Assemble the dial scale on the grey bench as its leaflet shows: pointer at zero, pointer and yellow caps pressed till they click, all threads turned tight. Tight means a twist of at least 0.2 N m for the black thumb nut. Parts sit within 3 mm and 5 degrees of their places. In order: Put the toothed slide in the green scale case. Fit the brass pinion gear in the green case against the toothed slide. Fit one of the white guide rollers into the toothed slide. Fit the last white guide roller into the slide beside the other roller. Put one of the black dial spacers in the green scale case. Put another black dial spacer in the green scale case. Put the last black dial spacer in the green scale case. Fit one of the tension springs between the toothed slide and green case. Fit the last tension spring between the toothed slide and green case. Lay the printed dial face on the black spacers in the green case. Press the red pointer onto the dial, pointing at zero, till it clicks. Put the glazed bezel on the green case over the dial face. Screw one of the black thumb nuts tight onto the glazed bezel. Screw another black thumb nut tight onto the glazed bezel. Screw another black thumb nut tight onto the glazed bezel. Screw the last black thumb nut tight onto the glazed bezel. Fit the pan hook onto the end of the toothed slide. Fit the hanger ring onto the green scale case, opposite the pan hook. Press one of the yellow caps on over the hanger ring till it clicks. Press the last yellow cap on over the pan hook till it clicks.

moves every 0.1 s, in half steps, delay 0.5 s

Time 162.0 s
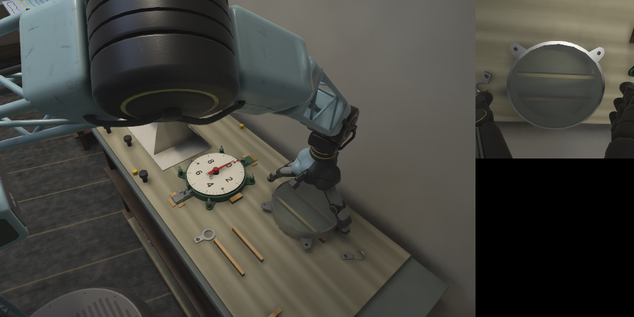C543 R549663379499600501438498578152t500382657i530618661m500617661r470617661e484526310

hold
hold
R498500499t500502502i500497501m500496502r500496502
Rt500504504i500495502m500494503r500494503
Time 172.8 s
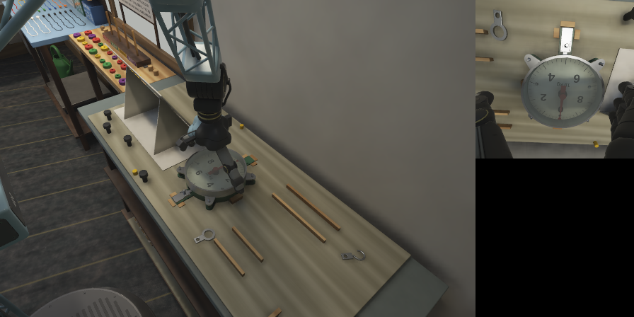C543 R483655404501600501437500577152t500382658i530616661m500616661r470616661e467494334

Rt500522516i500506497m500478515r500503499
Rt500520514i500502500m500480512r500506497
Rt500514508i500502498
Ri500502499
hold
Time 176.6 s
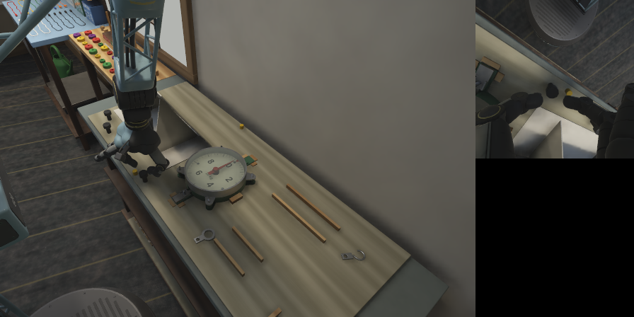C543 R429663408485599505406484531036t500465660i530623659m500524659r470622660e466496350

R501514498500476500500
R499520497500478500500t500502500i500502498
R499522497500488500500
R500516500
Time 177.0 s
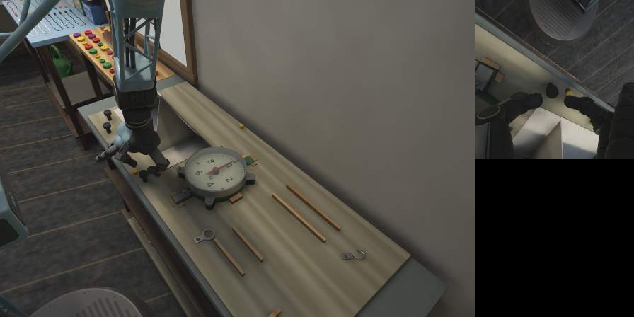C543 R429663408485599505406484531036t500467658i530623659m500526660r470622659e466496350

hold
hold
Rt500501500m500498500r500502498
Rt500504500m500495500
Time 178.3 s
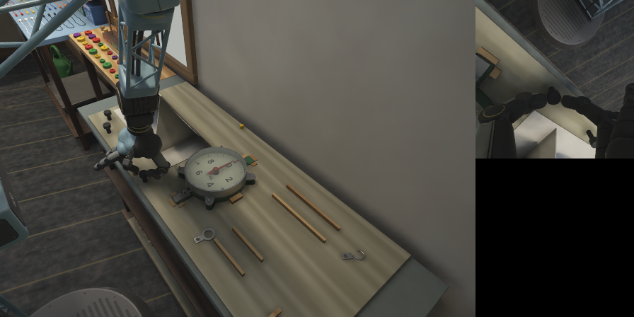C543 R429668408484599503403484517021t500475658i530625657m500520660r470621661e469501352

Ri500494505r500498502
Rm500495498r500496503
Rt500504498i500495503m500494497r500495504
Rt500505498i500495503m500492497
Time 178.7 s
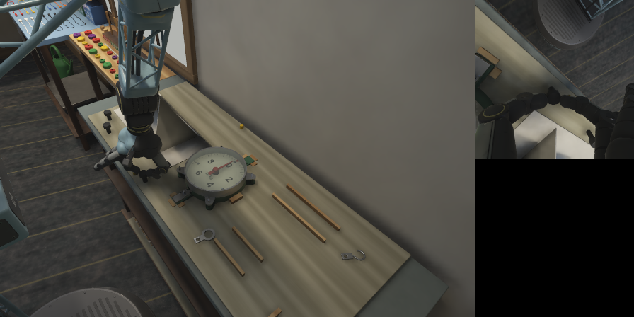C543 R429668408484599503403484517019t500476658i530623658m500518660r470622660e469501352

R501498498i500496503m500491496r500495503
R509486495t500506497i500497503r500495503
R524472488t500507497i500496503m500490495r500495504
R554460475500504500500i500496503m500489495r500495503e484462444
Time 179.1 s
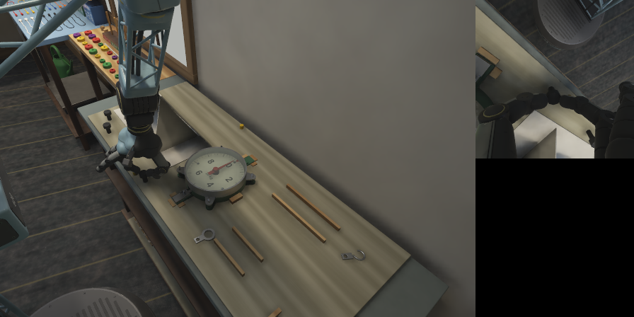C543 R429668408484599503403484517018t500476658i530617663m500518660r470619662e469501352

R581458460500506500500t500508496m500488494r500495503e471448440
R602454453500506500500i500497502m500487494e463442437
R608454449500506500500t500509496m500486493r500497502e462448439
R612454449500508500500i500497501r500496502e474464433
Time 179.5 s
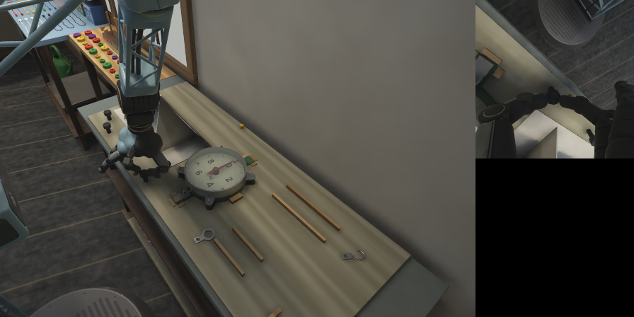C543 R431665407485599503403484517018t500476658i530612667m500518660r470613666e469499347

R609462450500506500500t500510495i500497501m500485492r500496503
R602482451500506500500i500496502r500496502
R595504455498506499500i500496502m500484491r500496502
R569516468t500511494i500495503m500483490r500496502
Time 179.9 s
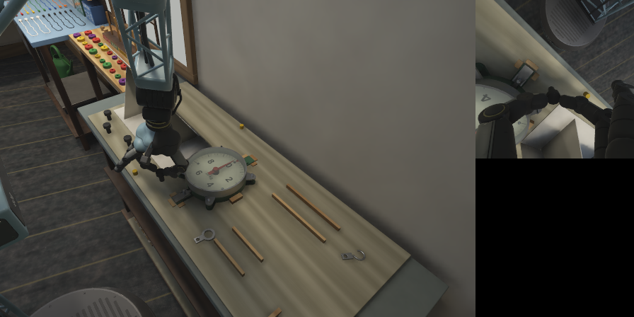C543 R447656399485599504403484521018t500476658i530608669m500518660r470608669e464491338

R545520480499502497500
R522522490t500512494i500496502m500481490r500497502
R510522496
R504514500500502500500t500513493i500496502m500480488r500496502
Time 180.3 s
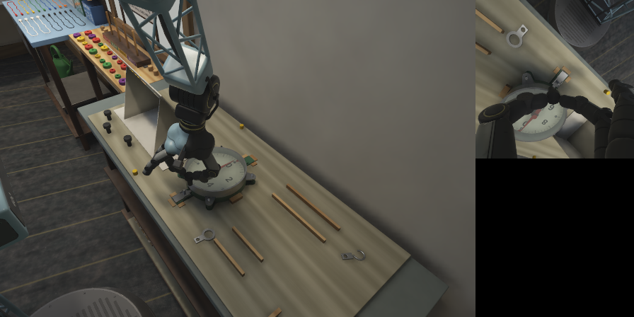C543 R472651388484599505405484526018t500476658i530604672m500518660r470602672e463489319

R500506500
hold
Ri500498501r500498501
hold
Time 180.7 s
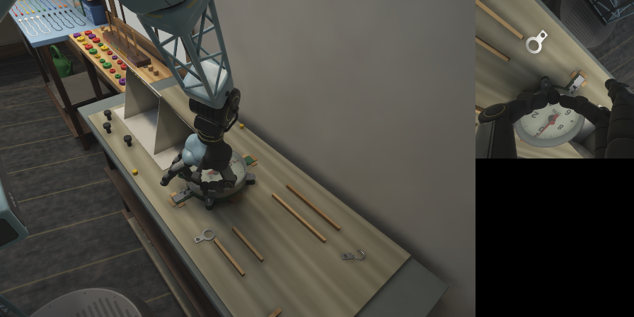C543 R478655385485599504405484526018t500476659i530599674m500518660r470600674e465492317

hold
hold
R507502494
R512504488
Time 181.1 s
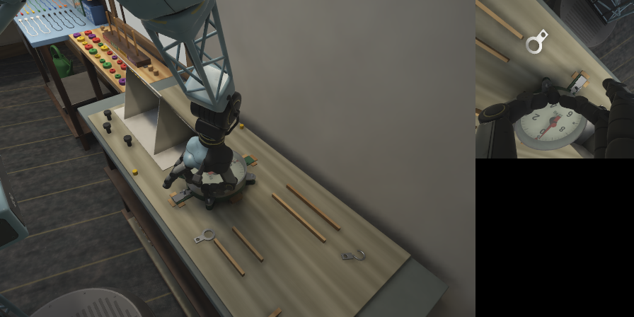C543 R478656385485599505405484527018t500476659i530596676m500518661r470596675e467493318

R511504489
hold
R499502502
R499504502
hold
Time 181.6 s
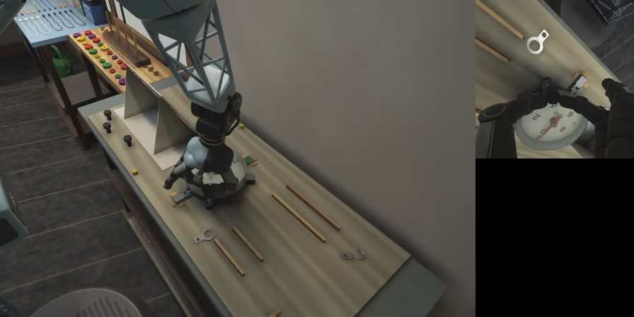C543 R480656383485599505405484527018t500476659i530595676m500518661r470595676e467494317

R499502502
R499502502
R499504502
R500510500
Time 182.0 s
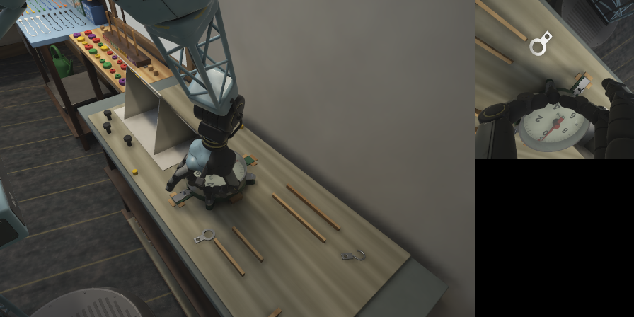C543 R480657383485599505405484527018t500476659i530595676m500518661r470595676e467494317

R501514498
R500510500
R498504499
hold
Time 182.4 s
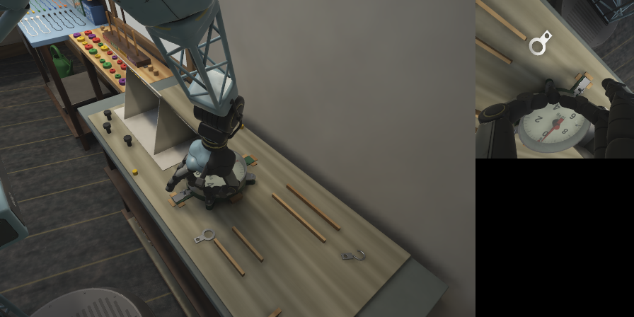C543 R480658383485599505405484527018t500476659i530595676m500518661r470595676e468495317

hold
hold
R500502500500532500500t500516491m500476485
R500502500500566500500m500475484r500499500
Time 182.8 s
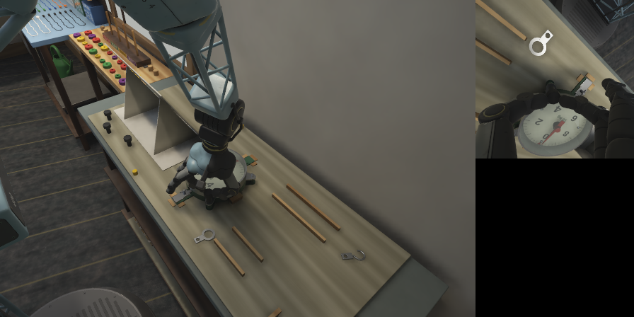C543 R480659383485599505405484527018t500476659i530595676m500518660r470595676e468496318

R500502500500582500500t500517491i500499500
R500502500500582500500
R500502500500582500500
R499500502500576500500t500513493m500480488
R499500502500550500500t500505498m500493497
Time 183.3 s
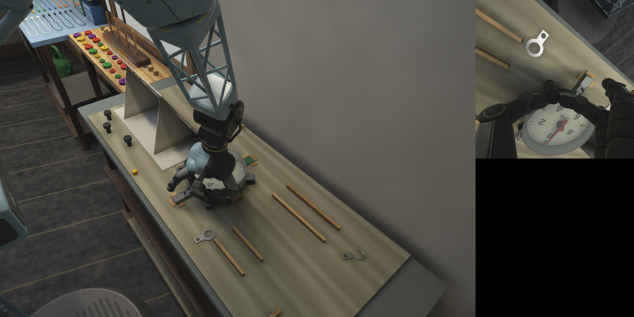C543 R480659383487599508414485548018t500476659i530595676m500518660r470595676e467493320

Rt500499500m500500501
Rm500501500
R500500500499504502500t500499500m500502500
R500500500497526501500t500499500
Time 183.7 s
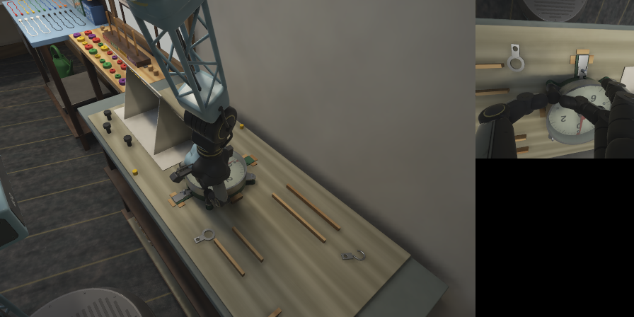C543 R481659383493599514454485588018t500476659i530594676m500518660r470594676e461487329

R499500502494552498500t500496500m500504500
R499500502494564498500i500510495m500506500r500510495
R499498502496562500500t500497500i500516491r500517491
R501502498489540500500t500499499i500522488r500517491
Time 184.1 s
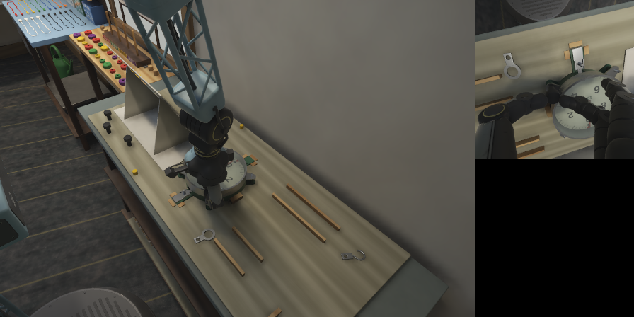C543 R481659383494599514463485592019t500475659i530594676m500518661r470594676e461486331

R500504500482514501500t500501499i500519488r500516490
R498506504485500500500i500514490r500514490
R499506497t500502500m500500499r500511491
R492504484i500505496r500507494
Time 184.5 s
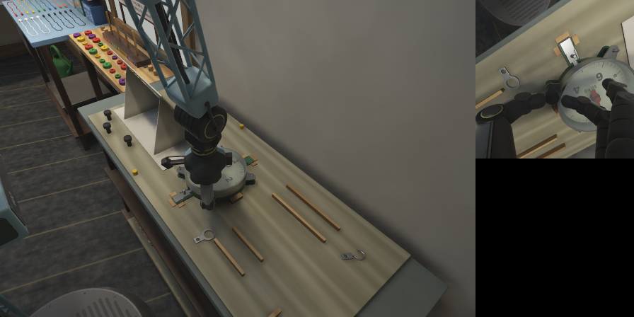C543 R481659384500599512503488599028t500472659i530602672m500523661r470602672e456482342

R486502477i500503497
R493500484r500502498
R509500493i500503497m500497500
R520502493m500494499r500501499
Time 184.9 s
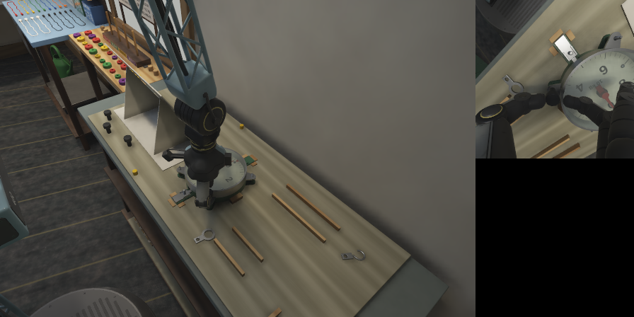C543 R481661383500600504509496600028t500473658i530621660m500525660r470621661e453482353

R522502490m500493499
R518500482m500492498
R515502485i500504496m500491498
R520502519m500489497
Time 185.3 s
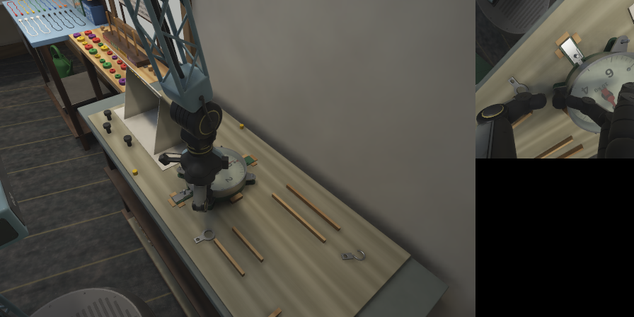C543 R480661381501600504509496600032t500474658i530621660m500529661r470624657e453482352

R521502554m500488497
R506502548500500500500m500495498
R483500515m500502500
R472498490m500504501
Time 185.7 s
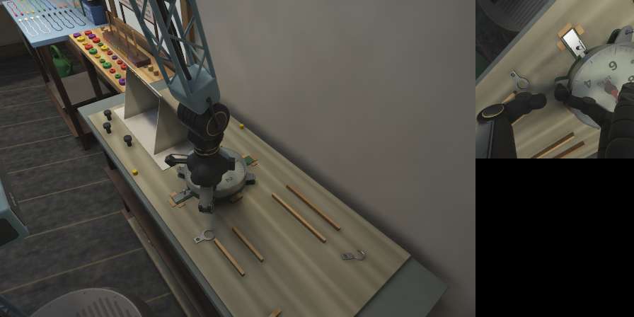C543 R484661379501600504509496600033t500474658i530622660m500530662r470624657e454483350

R463500491m500504501
R458502507
R463502517
R473502528t500504498
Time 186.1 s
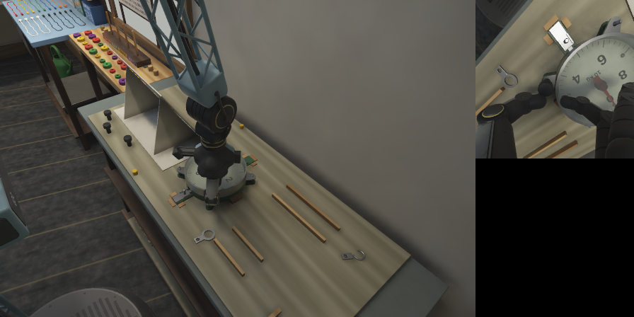C543 R486661386500600503509497600023t500474658i530622660m500520659r470625657e454484354

R481502525t500506498
R487502490t500508497
R492502447t500509497
R507498447
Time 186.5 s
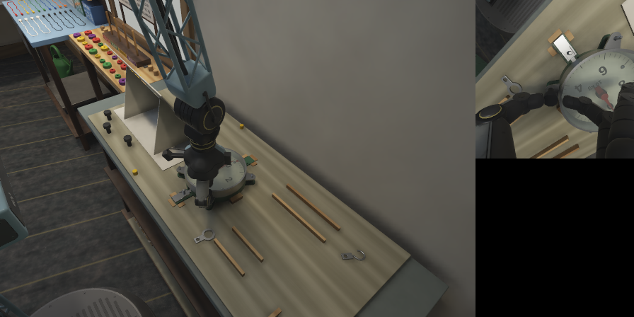C543 R478661385500600504509496600031t500469659i530622660m500524660r470625657e452482356

R523498475t500500501
R530500502t500498501
R532502502
R526502494m500496499
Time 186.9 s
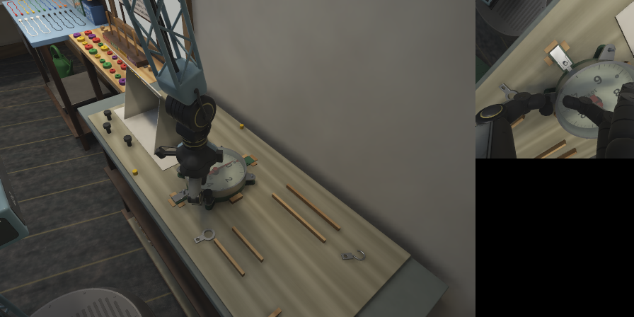C543 R475661383501600503509497600026t500474657i530622660m500524660r470625657e451481356

R524500488
R518502482m500493498
R515502485m500492498
R519502521m500490497
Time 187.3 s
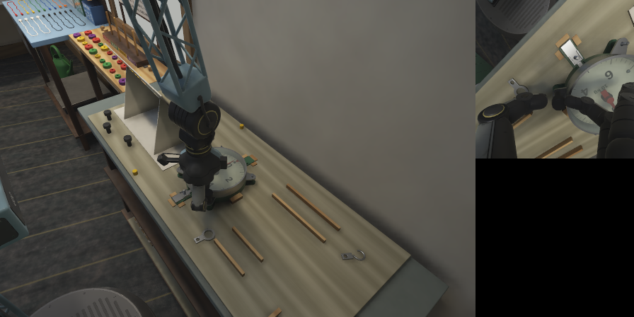C543 R479661381500600504508496600030t500475658i530622660m500528661r470625657e453482353

R520502556m500489497
R505502550m500496499
R483500515m500502501
R472498490
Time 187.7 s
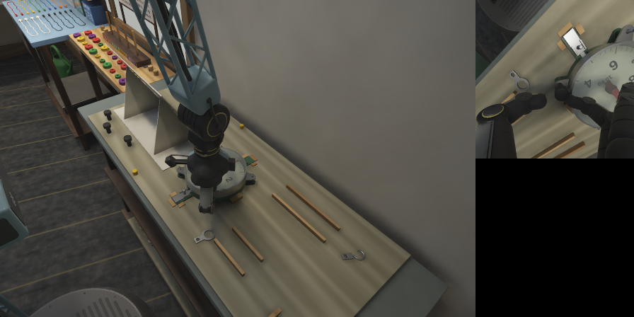C543 R484661379501600504509496600032t500474657i530622660m500530662r470625657e454483349

R463500491m500503501
R457502504
R462502519t500503499
R471502529t500505499
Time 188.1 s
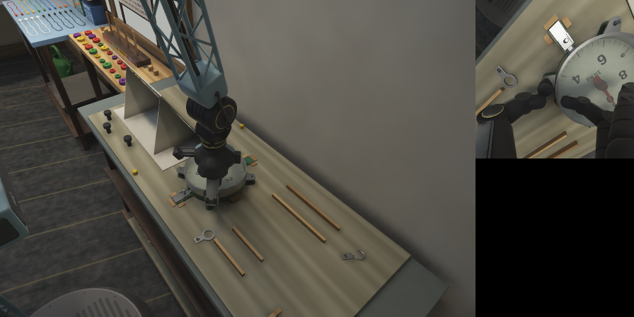C543 R486661386501600503509497600024t500474658i530622660m500521659r470625657e455484354

R480502527
R487502490t500510497
R494500448t500510497
R507498447t500507498
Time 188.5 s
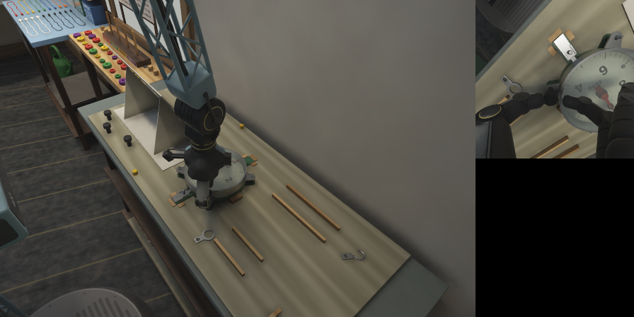C543 R479661385500600504509496600031t500469659i530622660m500523660r470625657e452482356

R522500474t500501500
R530502502t500498501
R532502502t500497501
R526500494m500496499
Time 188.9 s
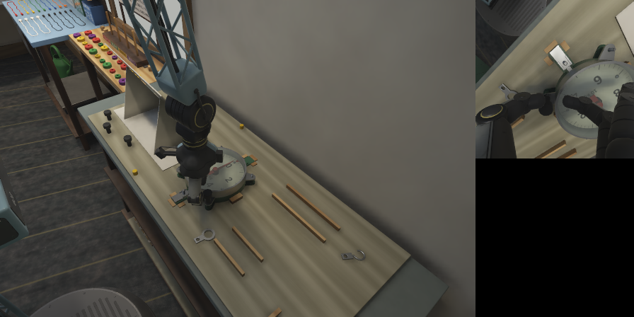C543 R475661383501600503509497600025t500475657i530622660m500524660r470625657e451481356

R523500486m500495499
R518502482t500499500m500493498
R516502487
R519502521m500491497
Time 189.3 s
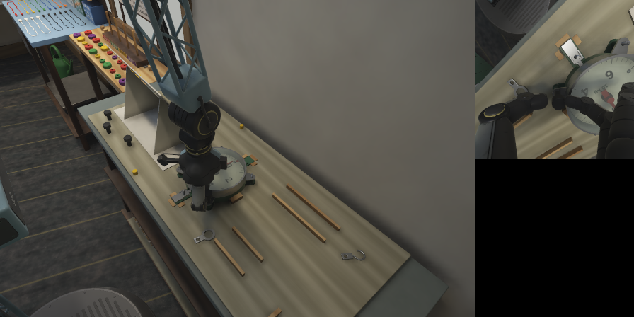C543 R480661381500600504508496600029t500475658i530622660m500528661r470625657e453482353

R522502557m500491497
R516502554m500497499
Rm500502501
hold
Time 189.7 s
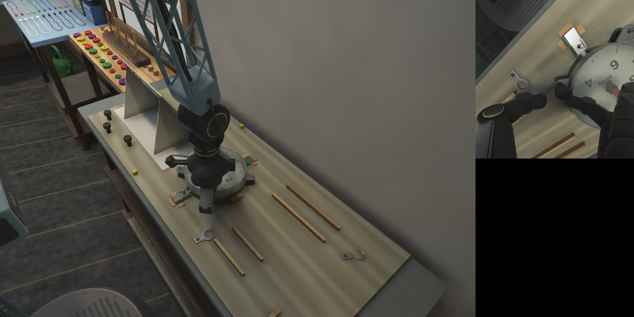C543 R484661379501600504509496600030t500474658i530622660m500528661r470625657e455483349

Rm500503501
R497500501
R488500497
R478500491
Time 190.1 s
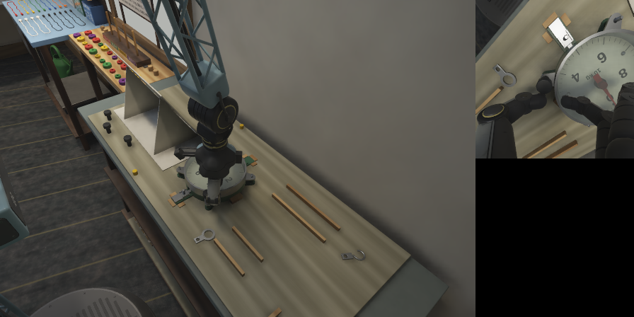C543 R487662387500600503509497600023t500474658i530622660m500521659r470625657e456485354

R470500490
R464500494
R455502503
R463502517
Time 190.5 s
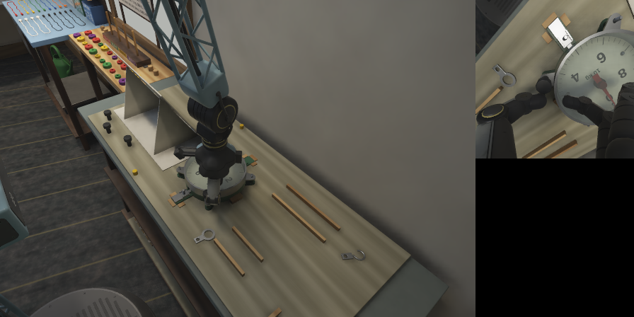C543 R486662387500600503509497600026t500474658i530622660m500523660r470625657e455485354

R471502527t500505498
R480502527
R484502491t500509497
R493502449t500510497
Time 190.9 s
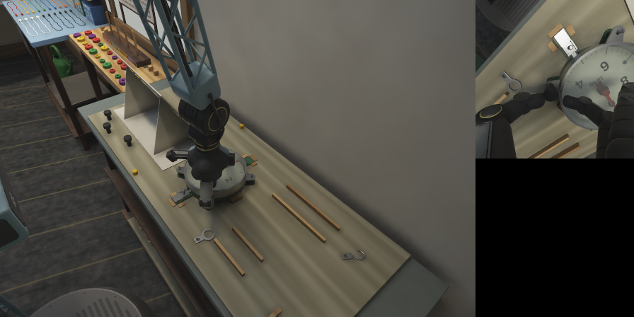C543 R480661385501600504509496600030t500470659i530622660m500524660r470625657e453483355

R509500447t500506498
R523498475t500500501
R530500502t500498501
R531502504t500497501
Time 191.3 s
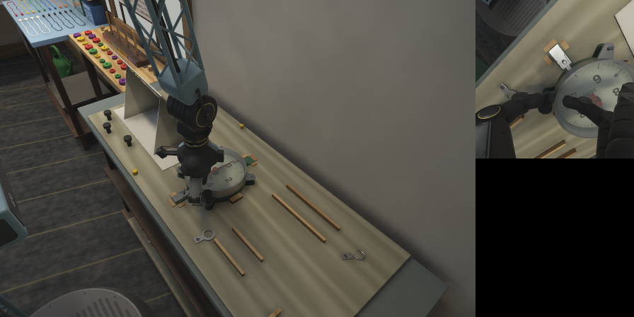C543 R475661388501600503509497600031t500469659i530622660m500524660r470625657e451482359

R526502496
R524500488m500495498
R518502482m500494498
R515502485m500492498
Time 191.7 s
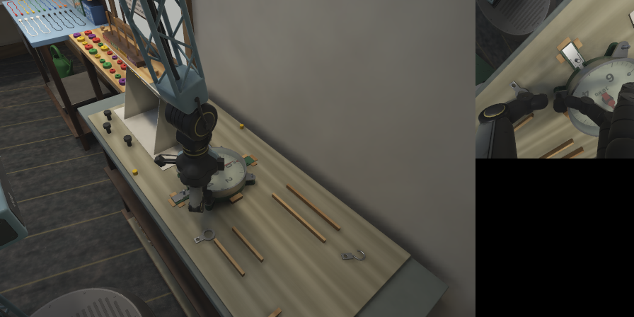C543 R478661381501600504508496600028t500476658i530622660m500527661r470625657e453482353

R519502521m500491497
R521502559m500490497
R505502550m500497499
R483500515m500502501
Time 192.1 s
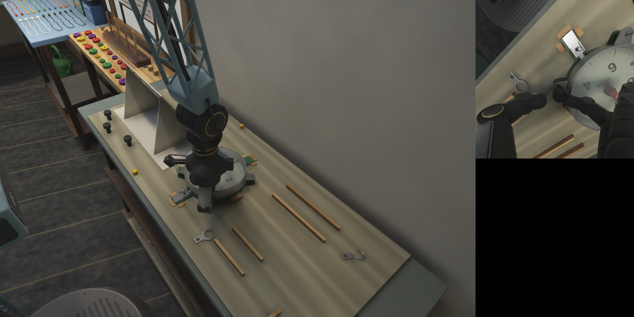C543 R483661379501600504509496600032t500474658i530622660m500529661r470625657e454483350

R470498490
R463500491m500503501
R457502504
R462502519t500503499
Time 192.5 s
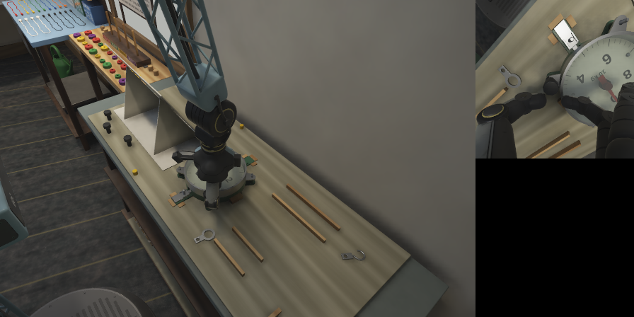C543 R486662386500600503509497600023t500474658i530622660m500520659r470625657e455485354

R471502529t500505498
R482502527t500507498
R487502490t500510497
R494502448t500511497
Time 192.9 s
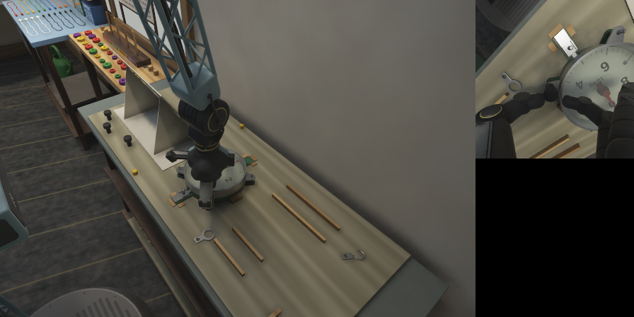C543 R480662385500600504509496600030t500470659i530622660m500523660r470625657e453483355

R507500447
R523498475t500501500
R530500502t500497501
R530500501
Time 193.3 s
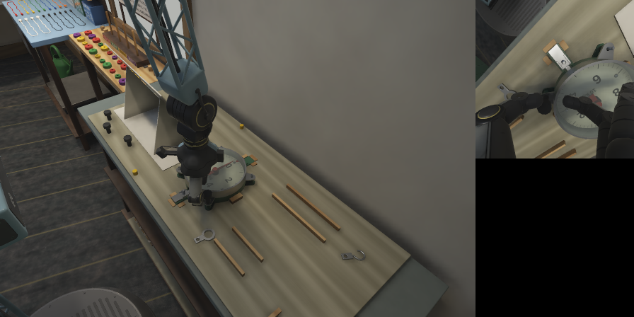C543 R475662388500600503509497600031t500469659i530622660m500524660r470625657e451483359

R526500496m500496499
R524500488
R520502482m500494498
R517502485m500493498
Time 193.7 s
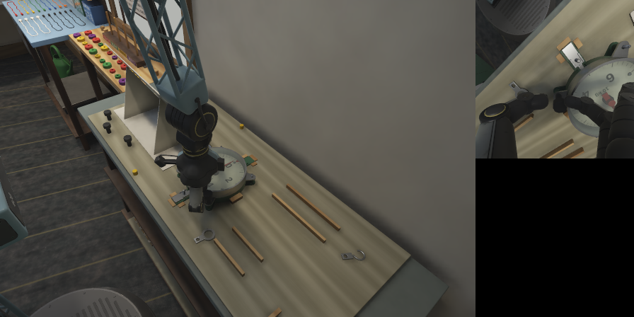C543 R478662381501600504508496600027t500476657i530622660m500527661r470625657e453482353

R519502521m500491497
R519502558m500491497
R505500550m500497499
R483500515m500502501
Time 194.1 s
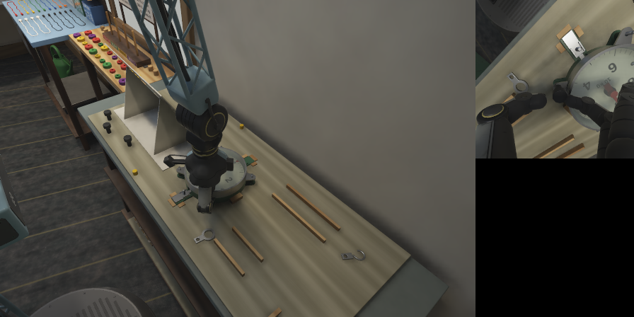C543 R483662379501600504509496600031t500474658i530622660m500529662r470625657e455483350

R472498490m500503501
R463500491
R454500501
R445500514
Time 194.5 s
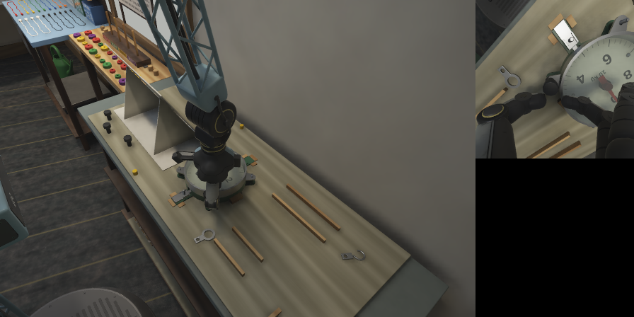C543 R486662386500600503509497600024t500473658i530622660m500521659r470625657e456485354

R452502528t500504498
R475502529t500507497
R486502488t500510496
R493498449t500511496
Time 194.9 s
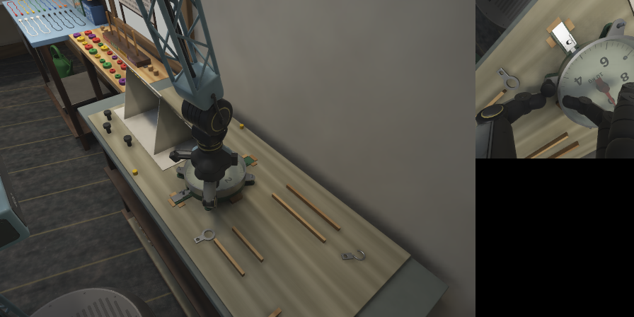C543 R483662385501600504508496600030t500470659i530622660m500523660r470625657e454483354

R516490461504500500500
R539486499509500499500t500501500
R534490516t500498501
hold
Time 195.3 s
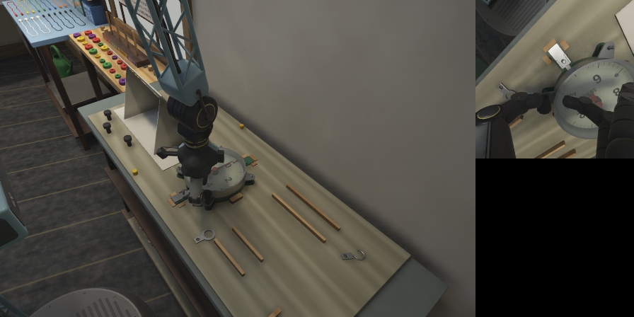C543 R475662387501600504509496600030t500470659i530622660m500523660r470625657e451482358

R501498503t500498501
hold
hold
hold
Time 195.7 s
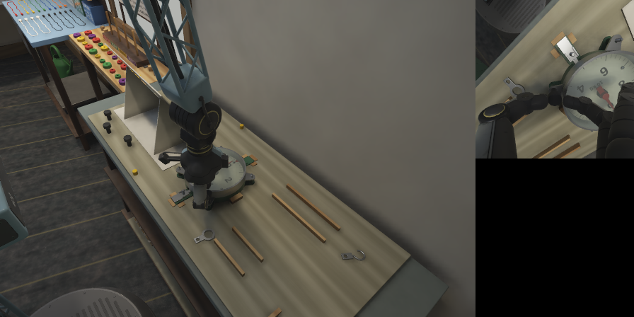C543 R480660383501600507509493599024t500476657i530622660m500524660r470625657e453482351

R497500497
Rt500502500i500503497m500498500
R497500497t500506500m500495500
hold
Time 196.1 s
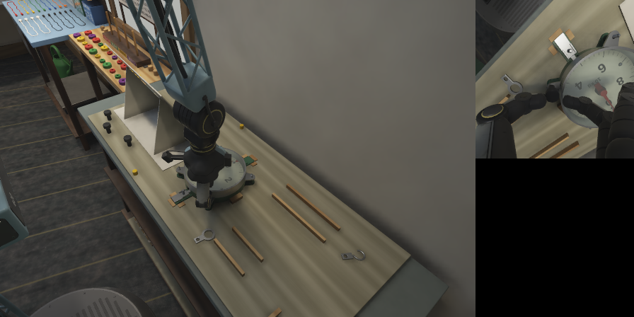C543 R481660383501600507509493599026t500473658i530622660m500524660r470625657e454482349

Rm500495500
Rt500499499m500495500
Rt500498499m500499500
Rt500505497i500502498m500492496r500497503
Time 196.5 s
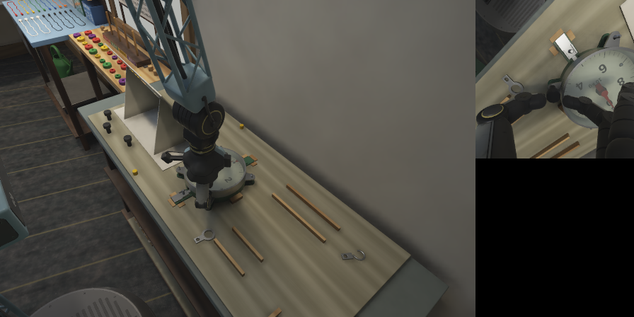C543 R480660383501600507509492599023t500475658i530621660m500522660r470625657e454482349

Rt500511494i500499501m500483490r500494505
Rt500516492i500495504m500476485r500493506
Ri500493506r500492506
Rt500517491i500492506m500475484r500492506
R500502500i500493505r500492506
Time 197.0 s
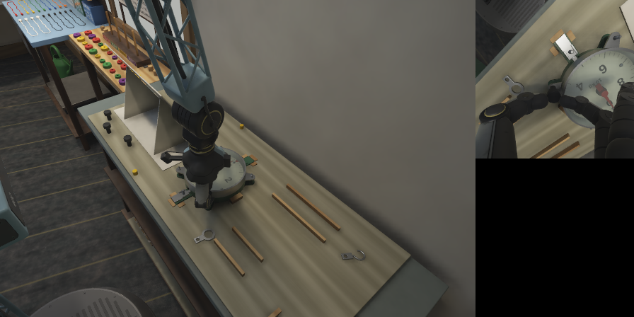C543 R480660383501600507509492599018t500476658i530621660m500518660r470625657e453482349

Ri500495503m500474484r500492505
Rr500492505
Ri500501499r500492505
Rr500492505
